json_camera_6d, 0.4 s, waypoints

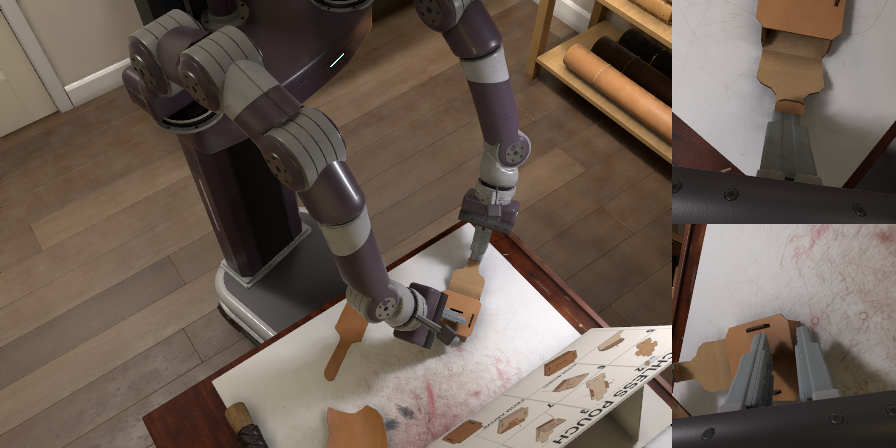R 203 181 1176, 66 32 68, -34 93 -11, 24. L 263 62 1260, -14 88 45, -91 -29 30, 0. Base. Camera 1880, -8 -58 -81
{"right": {"position": [0.203, 0.181, 1.176], "rotation": [0.667, 0.159, -0.728, -0.340, 0.935, -0.106], "gripper": 0.024}, "left": {"position": [0.263, 0.062, 1.260], "rotation": [-0.394, 0.365, -0.844, -0.908, -0.294, 0.297], "gripper": 0.000}, "base": [0.000, 0.000, 0.000]}

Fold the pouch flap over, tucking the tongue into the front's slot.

{"right": {"position": [0.204, 0.183, 1.180], "rotation": [0.670, 0.159, -0.725, -0.342, 0.933, -0.111], "gripper": 0.022}, "left": {"position": [0.247, 0.082, 1.232], "rotation": [-0.357, 0.176, -0.918, -0.909, -0.293, 0.297], "gripper": 0.000}, "base": [0.000, 0.000, 0.000]}
